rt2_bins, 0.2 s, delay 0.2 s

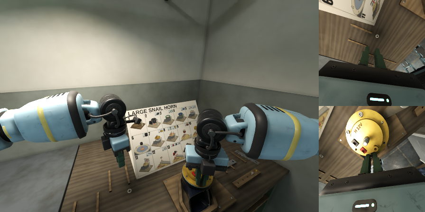R 484 -136 111, 0 0 -100, -13 -99 0, 8. L 535 141 141, 0 0 -100, -83 -56 0, 16. Base. Camera 219 0 468, 94 0 -34, 0 -100 0

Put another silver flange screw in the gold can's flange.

0 128 128 124 128 128 128 243 128 128 128 128 128 128 217 128 128 128
